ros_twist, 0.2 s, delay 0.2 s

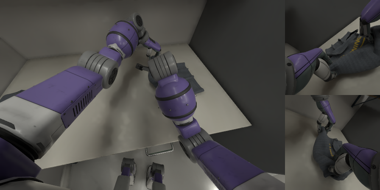R 492 -39 889, 0 0 -100, 93 -37 0, 5, tips 16 38 124, 20 59 125, 4 58 124, -12 56 122. L 666 21 889, 0 0 -100, -29 96 0, 10, tips 16 -36 123, 20 -62 126, 3 -60 125, -12 -56 122. Base. Head 9 57. Camera 164 10 1273, 53 8 -84, 15 -99 0

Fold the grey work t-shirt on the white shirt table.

right_twist: {linear: {x: 0.010, y: -0.053, z: 0.076}, angular: {x: -0.05, y: -0.31, z: 0.21}}
right_gripper: {position: 0.000}
right_thumb: {thumb_x: 0.000, thumb_y: 0.000, thumb_z: 0.000}
right_index: {index_x: 0.000, index_y: 0.000, index_z: 0.000}
right_middle: {middle_x: 0.000, middle_y: 0.000, middle_z: 0.000}
right_ring: {ring_x: 0.000, ring_y: 0.000, ring_z: 0.000}
left_twist: {linear: {x: -0.010, y: -0.006, z: 0.074}, angular: {x: -0.26, y: -0.12, z: 0.21}}
left_gripper: {position: 0.000}
left_thumb: {thumb_x: 0.000, thumb_y: 0.000, thumb_z: 0.000}
left_index: {index_x: 0.000, index_y: 0.000, index_z: 0.000}
left_middle: {middle_x: 0.000, middle_y: 0.000, middle_z: 0.000}
left_ring: {ring_x: 0.000, ring_y: 0.000, ring_z: 0.000}
cmd_vel: {linear: {x: 0.000, y: 0.000}, angular: {z: 0.00}}
head: {pan: 0.00, tilt: 0.00}
